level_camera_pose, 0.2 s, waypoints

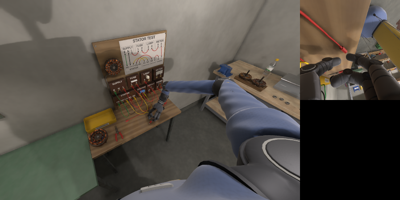R 11 878 593, -46 71 -53, 51 -28 -82, 0, tips 0 -36 170, 15 -2 169, -15 -25 120. Base. Head -20 45. Camera 931, 0 72 70, 100 0 0
R503719398454571447551472418000t500500500i500500500m500500500 B500500500 E500500

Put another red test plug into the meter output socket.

R502724398454571446551472419001
